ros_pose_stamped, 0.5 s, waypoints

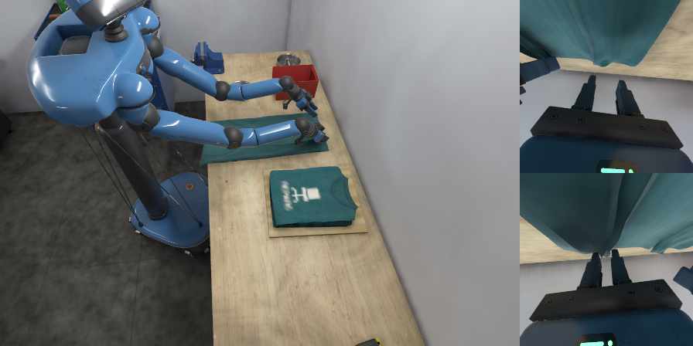R 856 -78 912, 68 26 -68, -35 94 0, 21. L 835 65 956, 70 -19 -68, 26 96 0, 38. Base. Camera 353 -1018 1991, 11 57 -81, 99 -15 3
right_pose: {position: {x: 0.8561, y: -0.0777, z: 0.9123}, orientation: {x: -0.163, y: 0.903, z: 0.072, w: 0.391}}
right_gripper: {position: 0.0210}
left_pose: {position: {x: 0.8354, y: 0.0649, z: 0.9559}, orientation: {x: 0.122, y: 0.910, z: -0.053, w: 0.393}}
left_gripper: {position: 0.0379}
base: {forward: 0.0000, left: 0.0000, turn_left: 0.000}

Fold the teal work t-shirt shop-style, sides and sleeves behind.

right_pose: {position: {x: 0.8464, y: -0.0699, z: 0.9371}, orientation: {x: -0.152, y: 0.905, z: 0.066, w: 0.392}}
right_gripper: {position: 0.0360}
left_pose: {position: {x: 0.8353, y: 0.0650, z: 0.9560}, orientation: {x: 0.122, y: 0.910, z: -0.053, w: 0.393}}
